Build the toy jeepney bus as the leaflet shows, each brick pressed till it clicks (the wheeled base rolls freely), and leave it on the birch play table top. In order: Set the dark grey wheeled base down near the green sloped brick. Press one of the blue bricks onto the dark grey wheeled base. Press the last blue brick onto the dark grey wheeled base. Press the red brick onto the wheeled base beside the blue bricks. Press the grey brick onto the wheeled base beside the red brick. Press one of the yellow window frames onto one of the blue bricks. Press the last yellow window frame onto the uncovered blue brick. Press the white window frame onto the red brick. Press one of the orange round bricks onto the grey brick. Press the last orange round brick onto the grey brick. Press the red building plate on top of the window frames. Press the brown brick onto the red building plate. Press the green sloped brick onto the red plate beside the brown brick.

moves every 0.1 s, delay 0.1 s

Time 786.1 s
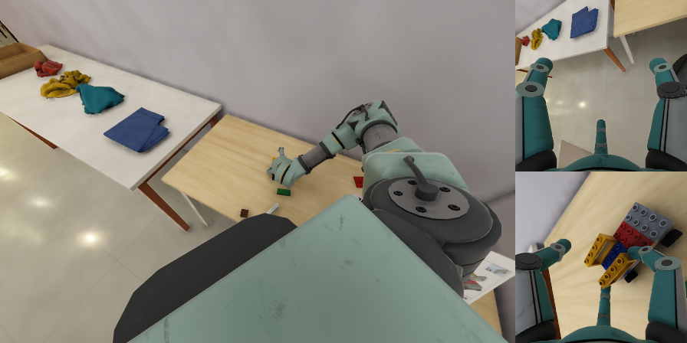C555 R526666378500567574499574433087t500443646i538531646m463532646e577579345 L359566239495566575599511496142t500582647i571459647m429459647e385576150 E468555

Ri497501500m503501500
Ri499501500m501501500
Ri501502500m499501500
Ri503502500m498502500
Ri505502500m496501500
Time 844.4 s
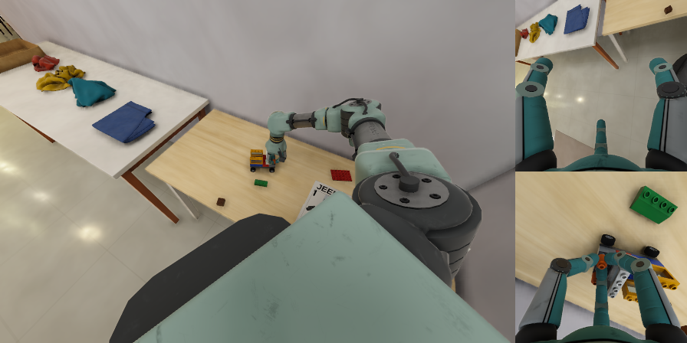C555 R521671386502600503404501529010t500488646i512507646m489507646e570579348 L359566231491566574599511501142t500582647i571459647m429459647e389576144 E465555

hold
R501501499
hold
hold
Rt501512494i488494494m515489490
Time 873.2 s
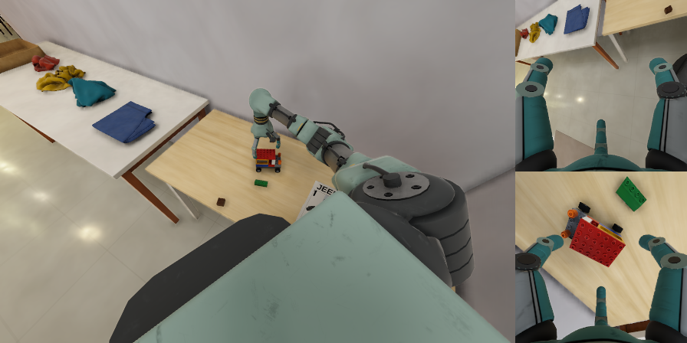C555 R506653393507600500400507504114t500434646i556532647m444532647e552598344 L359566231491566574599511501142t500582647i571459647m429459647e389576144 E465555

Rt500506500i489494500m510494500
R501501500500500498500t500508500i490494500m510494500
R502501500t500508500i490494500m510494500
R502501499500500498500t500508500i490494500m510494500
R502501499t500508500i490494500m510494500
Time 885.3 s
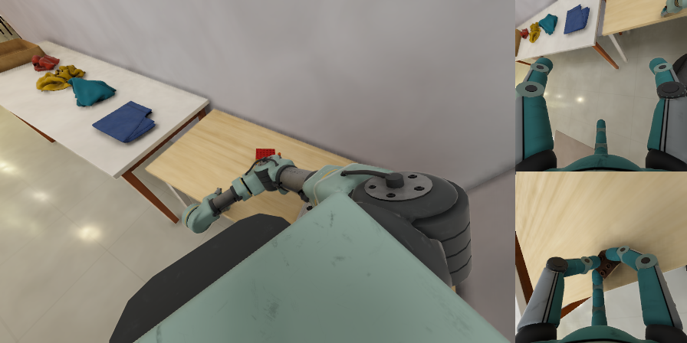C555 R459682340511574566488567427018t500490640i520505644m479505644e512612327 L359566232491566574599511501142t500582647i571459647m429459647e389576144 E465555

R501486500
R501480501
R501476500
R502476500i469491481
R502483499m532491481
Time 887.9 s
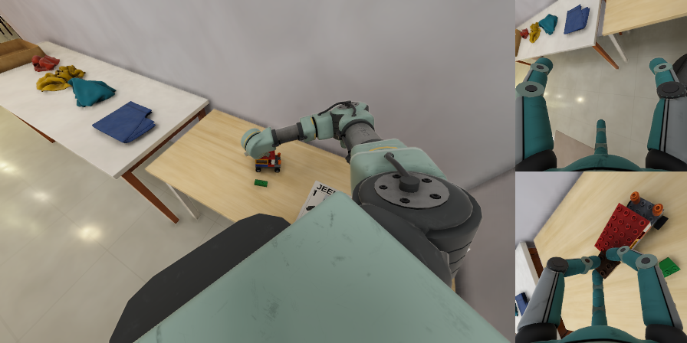C555 R502653391502580560498560420018t500490640i520505644m479505644e566581349 L358566231491566574599511501142t500582647i571459647m429459647e389576144 E465555

R511516511
R505509504500499500500
Ri467492479m534492479
hold
hold
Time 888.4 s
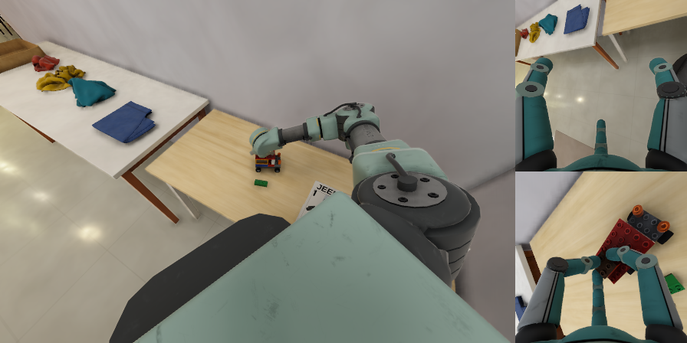C555 R505658394501580559499559420018t500490640i520505644m479505644e568582348 L359566231491566574599511501142t500582647i571459647m429459647e389576144 E465555

hold
Ri466492479
hold
R501500499499499500500
R501501499t500506496
R502501500
R502501500499500500500
R501502500m534493479
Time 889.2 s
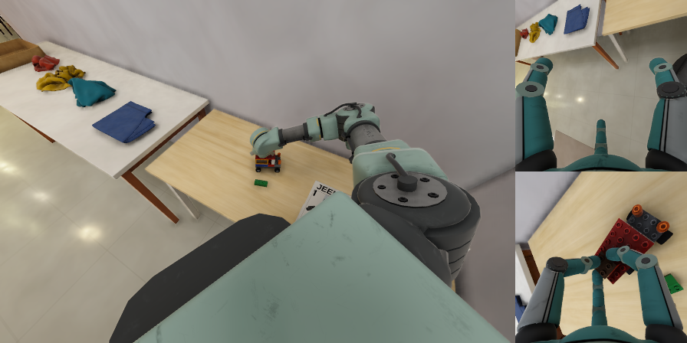C555 R505659394501581558500558419019t500490640i520505644m479505644e568582348 L359566231491566574599511501142t500582647i571459647m429459647e389576144 E465555

R501502499t500506497
R501502499
R501501499
hold
hold
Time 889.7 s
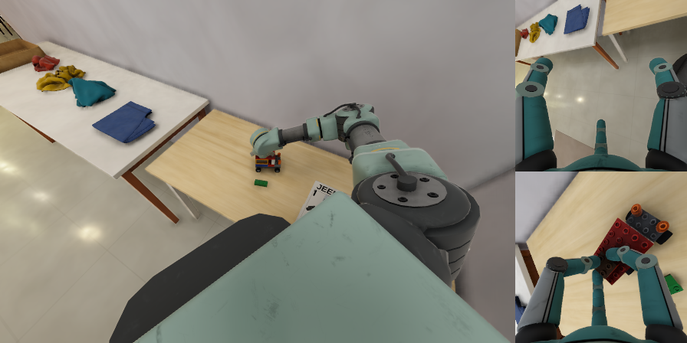C555 R505659394501581558500558419019t500490640i520505644m479505644e568582348 L359566231491566574599511501142t500582647i571459647m429459647e389576144 E465555

R501498500m535493478
R501496500
Ri465493478
R501496500500499500500
R501498500
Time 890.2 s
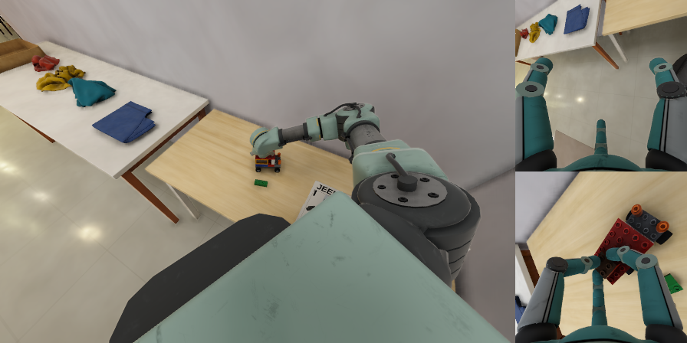C555 R505659393501581558500558419019t500490640i520505644m479505644e568582348 L359566231491566574599511501142t500582647i571459647m429459647e389576144 E465555

R501499500t500505497
R501501500
hold
R501502499
hold
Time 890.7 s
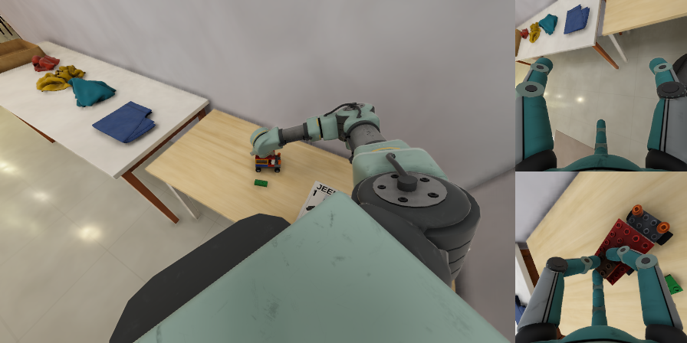C555 R505659394501581558501558419019t500490640i520505644m479505644e568582348 L359566231491566574599511501142t500582647i571459647m429459647e389576144 E465555

R501501499
hold
hold
R501503500
R501506500
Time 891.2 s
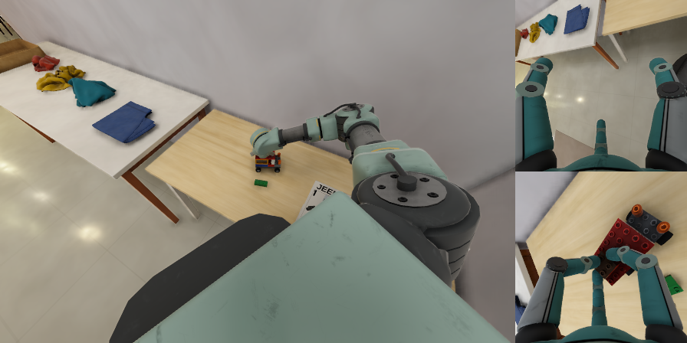C555 R505660394501581558501558419019t500490640i520505644m479505644e568582348 L359566231491566574599511501142t500582647i571459647m429459647e389576144 E465555

R501508499t500505498i466493479m535494479
R502510499i466494480m534495480
Rm534495480
hold
R502504500
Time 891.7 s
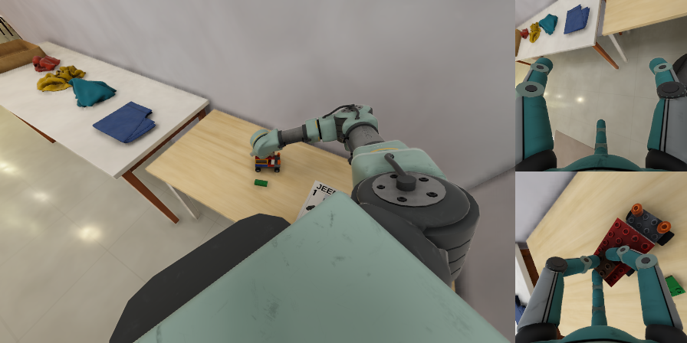C555 R505661395500581559501559419019t500489641i520505644m479504644e568583349 L358566232491566574599511501142t500582647i571459647m429459647e389576145 E465555

R502500501
R502499501m535495479
hold
Rm534495480
hold
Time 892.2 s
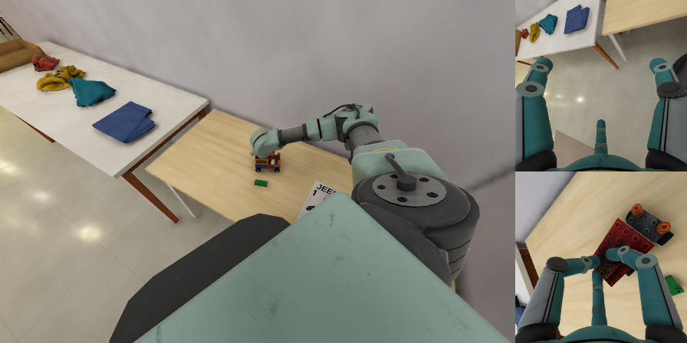C555 R505660394500582558501558418019t500490641i520505644m479505644e568583348 L358566232491566574599511501142t500582647i571459647m429459647e389576144 E465555

hold
hold
R502500501t500503498i474492485m527492485
R502499502t500501499i490498496m510498496
Rt500499500i500501500m500501500
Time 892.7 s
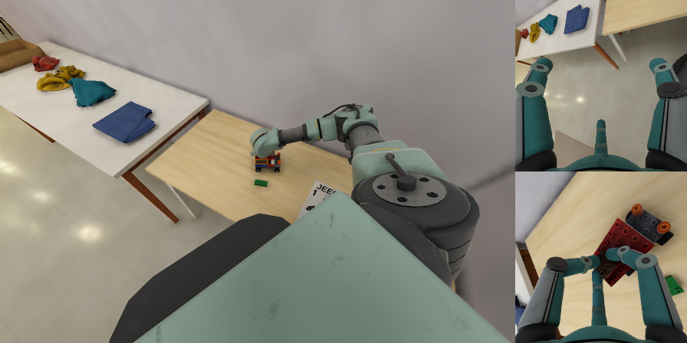C555 R505660394500582558501558418020t500489641i521505644m479504644e568583348 L358566231491566574599511501142t500582647i571459647m429459647e389576144 E465555

R502498503t500498500i501502500m499502500
R502498503t500497500i502502500m498502500
R502498503t500499500i499500500m501500500
R501498502t500493502i504503501m496503501
Rt500481504i513511501m487512501
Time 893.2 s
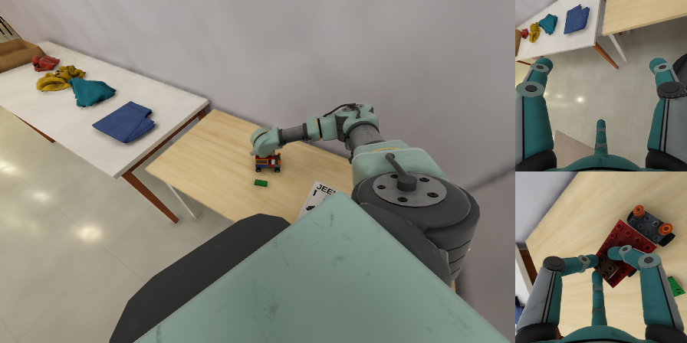C555 R505660395500582558501558418026t500486641i523507645m476506645e568582348 L358566231491566574599511501142t500582647i571459647m429459647e389576144 E465555

Rt500479505i514514502m486514502
Rt500483503i508510501m493510501
Rt500491502m498505501
R501498499t500495501
R501494500i500503501
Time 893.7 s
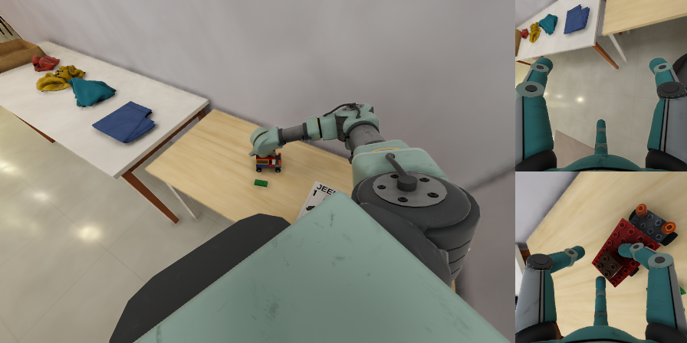C555 R505660395501581558501558419061t500462646i534518646m466519646e568582348 L359566231491566574599511501142t500582647i571459647m429459647e389576144 E465555

R501488500t500504500i496500500m503499500
R501482500i496499500m504498500
R501480499499500500500t500505500i496497500m504498500
R501484498494501500500t500505500i496498500m504498500
R501490497487502500500t500504500i496498500m504498500
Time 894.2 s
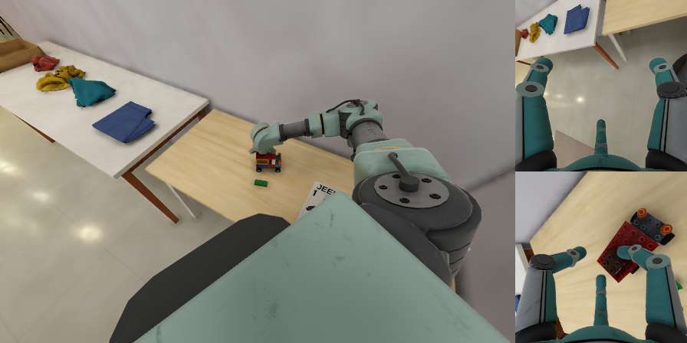C555 R505654395501583556501556417052t500468646i530517646m470517646e569579349 L359566231491566574599511501142t500582647i571459647m429459647e389576144 E465555

R501494496482502501500t500504500i496498500m504498500
R500496497482502501500t500504500i496498500m504498500
R500497497487501501500t500504500i496497500m504498500
Rt500504500i496497500m504498500
Rt500504500i496497500m504498500
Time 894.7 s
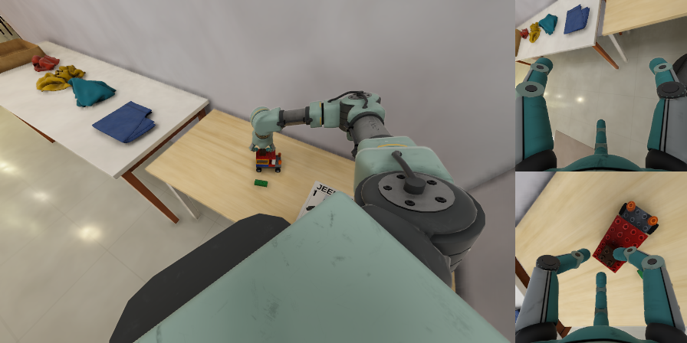C555 R505653393501593537498537407037t500475646i523513646m476514646e568575350 L359566231491566574599511501142t500582647i571459647m429459647e389576144 E465555

Rt500504500i496498500m504498500
Rt500504500i496498500m504497500
Rt500504500i496498500m504497500
Rt500504500i496498500m504497500
Rt500504500i496498500m504498500
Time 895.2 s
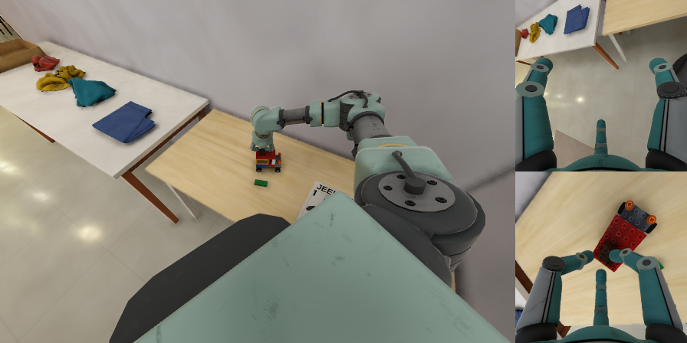C555 R505652393501593537498537407026t500480646i519511647m481511646e568575351 L359566231491566574599511501142t500582647i571459647m429459647e389576144 E465555

Rt500504500i496498500m504498500
Rt500504500i496498500m504498500
R501500499t500504500i496497500m504498500
R502501499t500504500i496497500m504498500
R503502500t500504500i496497500m504498500
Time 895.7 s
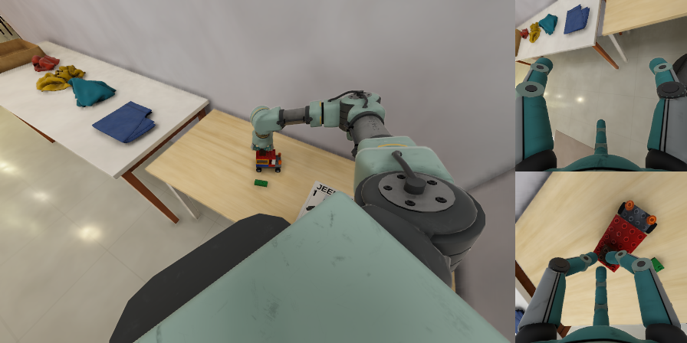C555 R505653393501593537498537407013t500486646i513507647m486508647e568575350 L359566231491566574599511501142t500582647i571459647m429459647e389576144 E465555

R503502500t500504500i495498500m504497500
R503503500t500504500i495498500m504497500
R503503499t500504500i495498500m504497500
R503504499t500504500i495497500m505497500
R502504499t500504500i496497500m505498500
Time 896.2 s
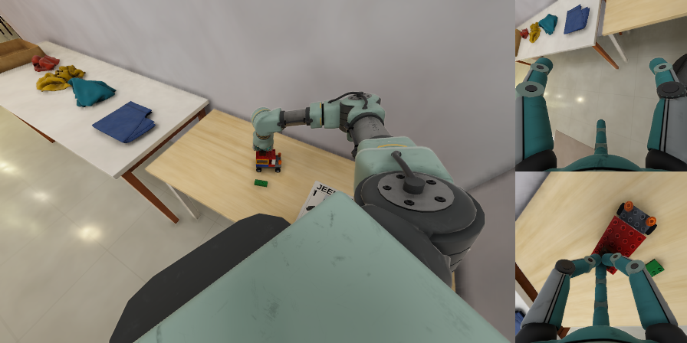C555 R506655393501593537498537407001t500492647i507505647m492504647e568576350 L359566231491566574599511501142t500582647i571459647m429459647e389576144 E465555

R501506500t500501500i497498499m503499499
R501507500t500505498i494496496m506497496
R501507500i493496496m506496496
R501509499500500501500m506497497
R501511499e497503500
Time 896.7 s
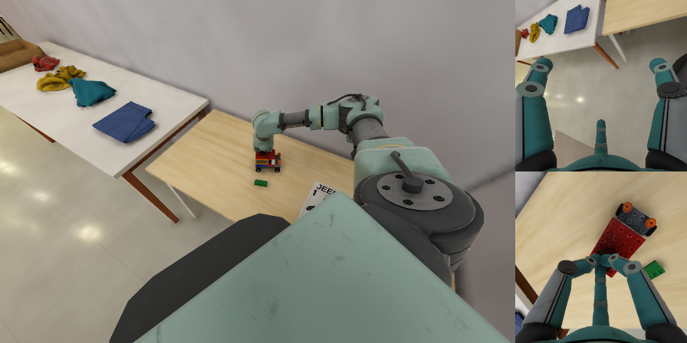C555 R506656394501593538498538407000t500492647i505503646m493502647e568577351 L359566231491566574599511501142t500582647i571459647m429459647e389576145 E465555

R502513500
R503515501
R503517501i496499499
R504517501
Rt500506497i498500500m506500498
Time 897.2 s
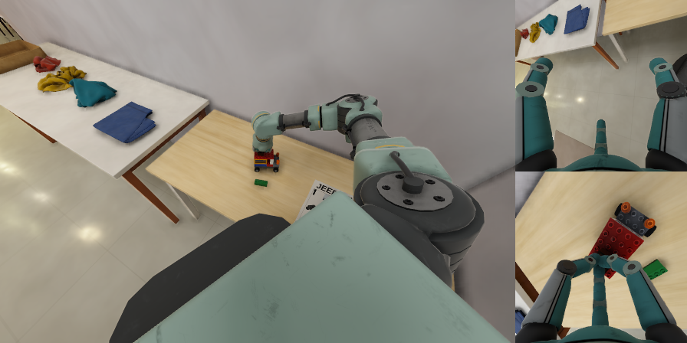C555 R505657395499592539498538408000t500490648i503501644m492500646e567577352 L358566232491566575599511501142t500582647i571459647m429459647e389576146 E465555

R505512502t500513493i490496495m514496493
R505508502t500523486i479490485m525490482
R505504502t500530479i471485474m533485471
R504500501
R503498501m534485471
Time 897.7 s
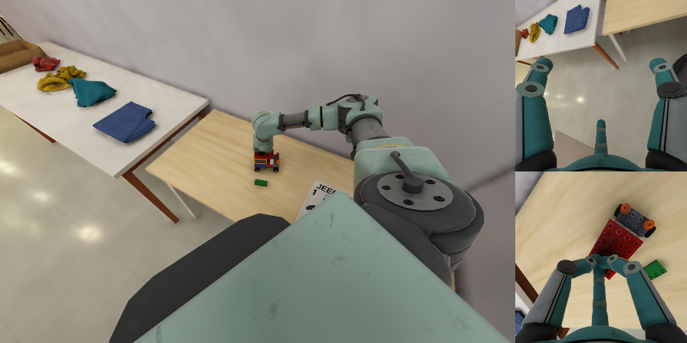C555 R506657394500593538498537407000t500493647i502502643m492500646e568577351 L358566232491566574599511501142t500582647i571459647m429459647e389575145 E465555

R502495500t500528481i472483475
R502493499
R501490499
R501487499
R501484499
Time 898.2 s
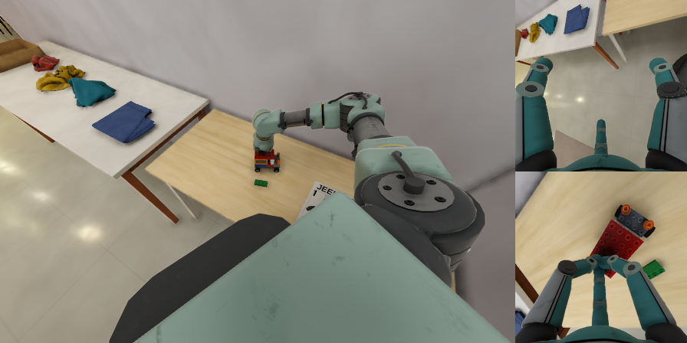C555 R506654393500593537498537407000t500493647i502503644m493501646e569575350 L359566231491566574599511501142t500582647i571459647m429459647e389576144 E465555

R501483499t500523484i476485479m529487476
R501483500t500508493i492494492m513496490
R501487500t500493499i509503501m497505499
Rt500490500i513506503m492508501
R501497499i512506503
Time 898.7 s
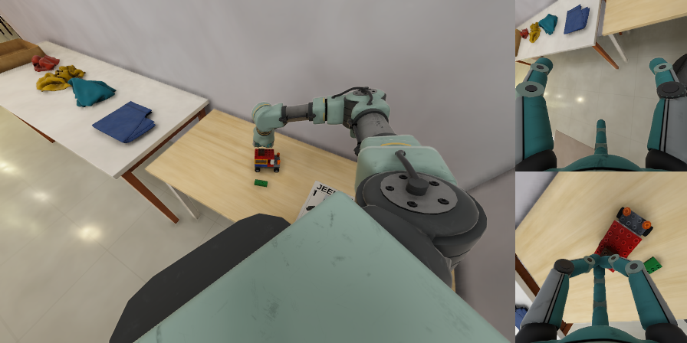C555 R506649393500593537498537407010t500486646i510506645m489505646e570572351 L359566231491566574599511501142t500582647i571459647m429459647e389576144 E465555

hold
hold
R501497488502502500500t500498500i502501500m498501500
R502499476504504500500t500490500i509505500m491505500
R503513462506506499500t500482500i515509500m485509500
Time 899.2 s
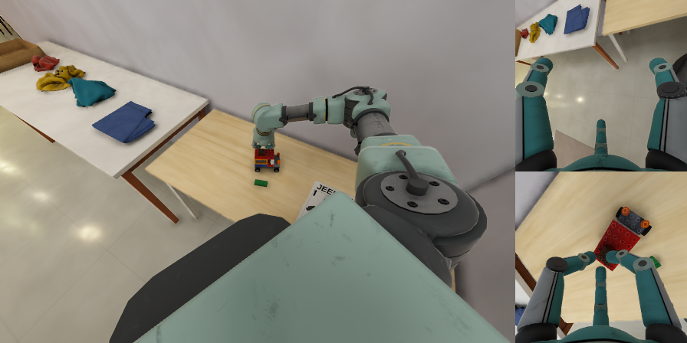C555 R506649388501592540495540408028t500477647i519511646m481510647e571572350 L359566231491566574599511501142t500582647i571459647m429459647e389576144 E465555

R504530454508507499500t500476500i521512500m479513500
R503545452509508499500t500474500i523514500m477514500
R502551456509509499500i518511500m482511500
R502550466508508499500
R501545476506506499500
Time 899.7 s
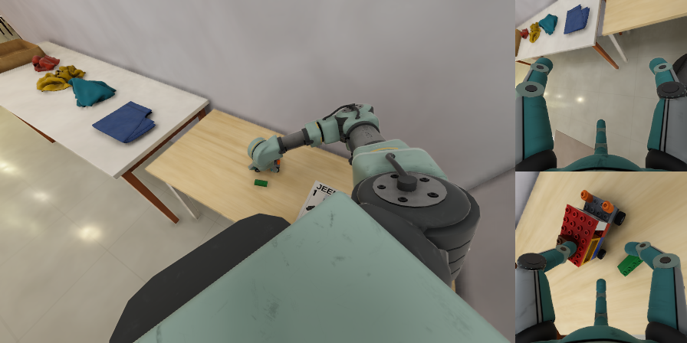C555 R507666372508586550487550415086t500449647i544525647m456526647e566586347 L358566231491566574599511501142t500582647i571459647m429459647e389576144 E465555

R501529487
hold
hold
R502500499
hold
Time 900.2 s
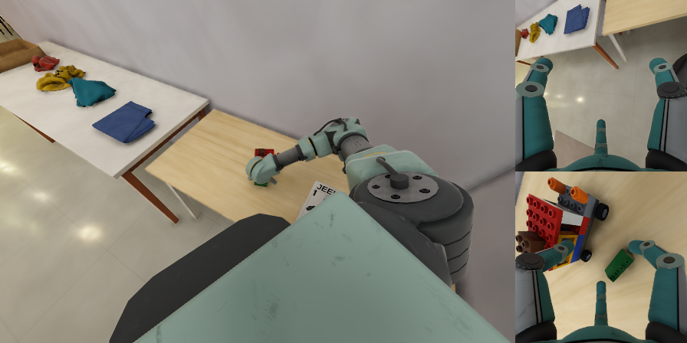C555 R507674369510585552484553417089t500448647i546526647m454526647e564592345 L359566231491566574599511501142t500582647i571459647m429459647e389576144 E465555

R501501500
R497508501
R494516501
R495521501500501500500
R497520501
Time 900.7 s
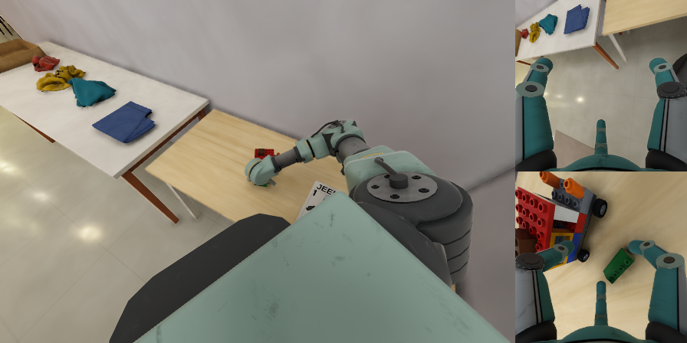C555 R506678369510585552484553417089t500448647i546526647m454526647e561594344 L358566231491566574599511501142t500582647i571459647m429459647e389576144 E465555

R499514500
R501507499
R501502499
hold
hold
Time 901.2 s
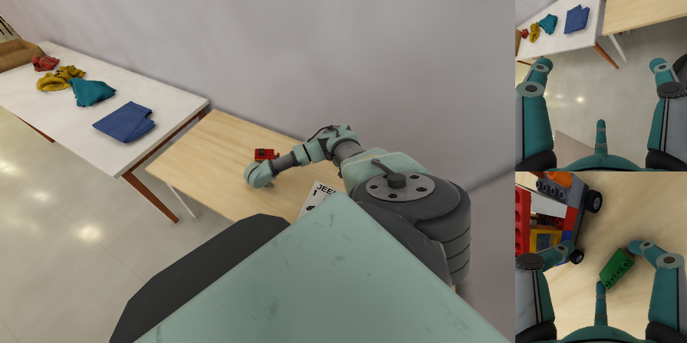C555 R506682369511585552484553417089t500448647i546526647m454526647e560596344 L359566231491566574599511501142t500582647i571459647m429459647e389576144 E465555

Rt500504500i496498500m504499500
Rt500512500i490494500m510495500
Rt500512500i490494500m510495500
Rt500510500i490494500m510494500
R501499500t500505499i492495499m508496499
Rt500513496i480489494m520489494
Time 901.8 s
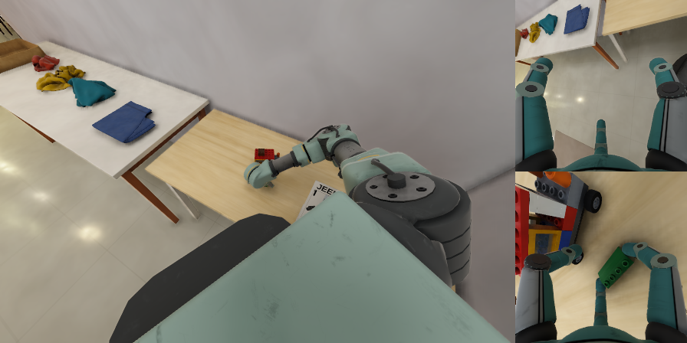C555 R506683369511585552484553417066t500462646i538519647m462520647e560596344 L359566231491566574599511501142t500582647i571459647m429459647e389576144 E465555

Rt500522492i468484487m532483487
Rt500518493i469486488
R501498500t500491503i497502501m503502500
R501496500i497507502m504507501
R501491500t500484506i496508502m505509502
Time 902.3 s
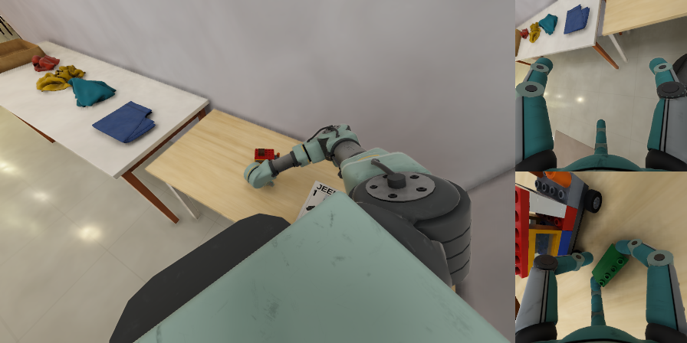C555 R506682369511585552484553417059t500468645i538514646m462514646e560596344 L359566231491566574599511501142t500582647i571459647m429459647e389576144 E465555

R501481500i494505501m506505501e503489506
R501470500i492505500m508505500e506483508
R501462500i491504499m510503499
R502462500i490502499m510502499
R501473499i489500499m511500499
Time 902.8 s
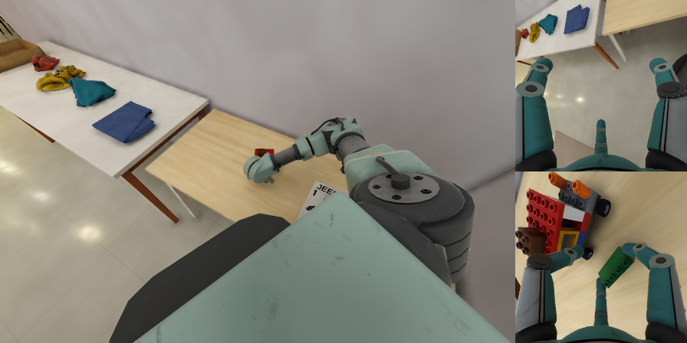C555 R505670369510585552484553417067t500462647i538523648m463522648e562590346 L359566231491566574599511501142t500582647i571459647m429459647e389576144 E465555

Ri487499498m512499498
R501495500i487498498m513498498
R501498500i486497497m514497498
Ri485496497m514496497
Ri484495496m515495497
